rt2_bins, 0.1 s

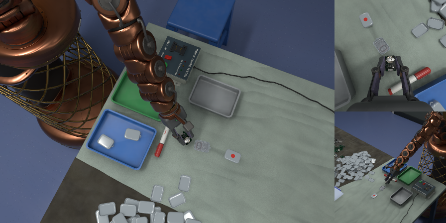R 696 -102 46, 54 -24 -81, -41 -91 0, 26. Camera 722 -302 910, -13 28 -95, 92 40 -1

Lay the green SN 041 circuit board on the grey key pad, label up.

0 128 127 127 128 127 141 190
